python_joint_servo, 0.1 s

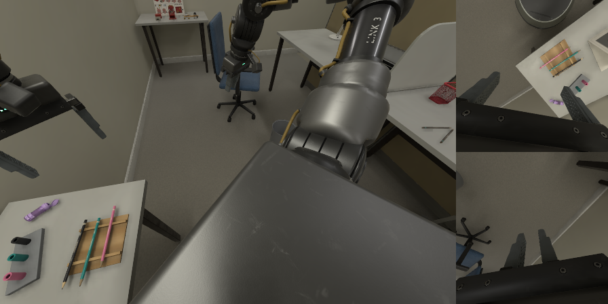R joints -9 121 10 114 -62 18 129, 443 -523 236, 27 0 -96, 0 100 0, 24. L joints 152 -9 -133 95 -27 56 -157, 459 -16 319, 0 0 -100, 0 100 0, 110. Torso joints 610. Base. Head -52 52. Camera 98 -61 549, 38 -49 -79, -79 -61 0
right.servo_j([-0.156, 2.120, 0.172, 1.995, -1.073, 0.323, 2.246])
right.gripper.move(0.024)
left.servo_j([2.646, -0.153, -2.322, 1.660, -0.477, 0.977, -2.747])
left.gripper.move(0.110)
torso.move(0.610)
base.move(0.000, 0.000, 0.000)
head.move(-0.911, 0.904)

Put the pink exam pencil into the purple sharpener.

right.servo_j([-0.152, 2.120, 0.170, 1.998, -1.075, 0.322, 2.247])
left.servo_j([2.648, -0.152, -2.321, 1.662, -0.477, 0.976, -2.746])
base.move(0.051, 0.002, 0.083)
